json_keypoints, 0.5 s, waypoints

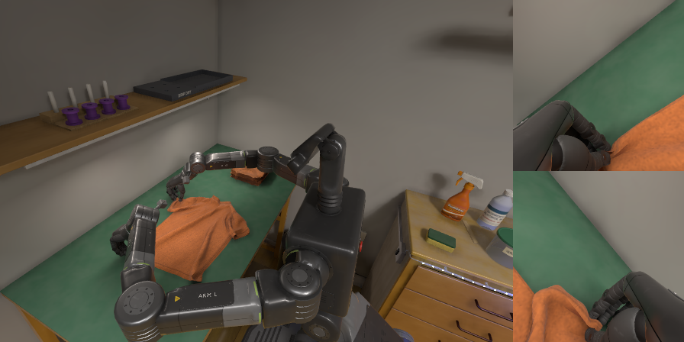R 706 -139 16, -2 -1 -100, 94 33 -2, 9, tips 15 33 125, 21 55 126, 4 59 126, -13 57 121, -28 61 109. L 648 174 29, -2 0 -100, -100 -5 2, 0, tips 15 -40 125, 22 -51 126, 2 -48 126, -13 -47 122, -28 -49 109. Base. Camera 39 596 776, 31 -79 -52, -91 -41 8
{"right": {"points": [709.0, -137.7, 135.9, 692.6, -143.6, 16.3, 720.0, -134.0, 15.6], "thumb": [14.9, 32.8, 124.8], "index": [21.0, 55.1, 126.1], "middle": [3.8, 58.7, 125.6], "ring": [-12.6, 57.0, 121.5], "little": [-28.0, 61.1, 109.3]}, "left": {"points": [649.9, 174.2, 149.0, 637.7, 173.5, 29.2, 657.7, 174.4, 28.9], "thumb": [15.1, -39.7, 125.2], "index": [21.7, -51.2, 125.9], "middle": [1.8, -48.4, 126.1], "ring": [-12.7, -46.5, 121.6], "little": [-27.9, -49.2, 108.8]}, "base": [0.0, 0.0, 0.000]}

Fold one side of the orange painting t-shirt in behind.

{"right": {"points": [703.4, -140.1, 135.9, 691.4, -144.6, 16.1, 710.3, -137.9, 15.7], "thumb": [15.5, 39.6, 124.3], "index": [20.5, 48.8, 125.4], "middle": [3.7, 46.8, 125.1], "ring": [-12.6, 47.3, 121.8], "little": [-27.1, 50.4, 109.3]}, "left": {"points": [649.8, 173.4, 149.2, 637.6, 172.6, 29.4, 657.6, 173.5, 29.0], "thumb": [20.6, -82.0, 100.8], "index": [17.9, -25.0, 112.8], "middle": [5.7, -36.8, 119.3], "little": [-27.8, -50.1, 108.7]}, "base": [0.0, 0.0, 0.001]}
